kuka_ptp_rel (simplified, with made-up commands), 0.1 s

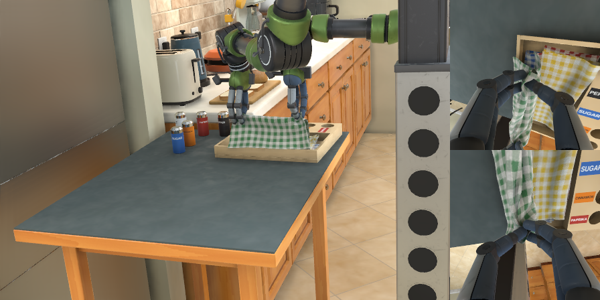R joints -3 -38 131 37 -89 96, 229 -154 125, 0 -5 -100, -5 -100 5, 0, tips 0 -5 143, 12 6 145, -12 7 145. L joints -50 19 77 16 -78 136, 405 -166 106, 2 28 -96, -5 -96 -28, 0, tips 0 7 143, 12 -7 145, -12 -6 145. Torso joints 807. Base. Camera -188 1393 525, 37 -88 -29, -93 -36 -9

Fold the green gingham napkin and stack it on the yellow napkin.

R: PTP_REL {A1 0.67, A2 -0.01, A3 -0.11, A4 -0.55, A5 -0.34, A6 -0.62}
L: PTP_REL {A1 -0.21, A2 0.33, A3 -0.73, A4 -0.04, A5 0.44, A6 0.09}
